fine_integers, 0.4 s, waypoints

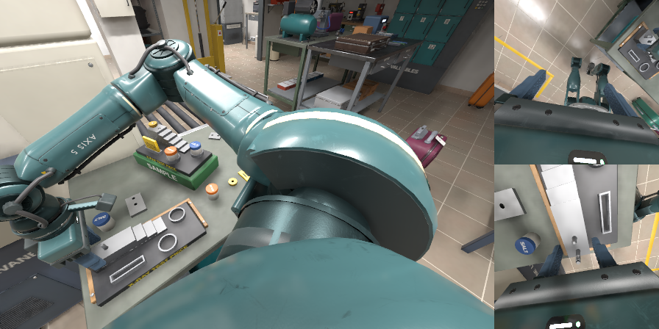R 431 -79 63, 1 0 -100, -89 45 -1, 56. L 307 173 296, 0 0 -100, 0 -100 0, 110. Base. Head -65 43. Camera 64 -75 471, 30 -66 -69, -91 -42 0
43070,-7894,6276,-16496,26696,-115,5640,30717,17338,29589,-31406,-32,-6,11000,0,0,0,-11398,7574

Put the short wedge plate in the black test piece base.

45157,-11577,11469,-10941,29401,-130,6040,30687,17342,29604,-31406,-32,-12,11000,8,0,-3,-11392,7573
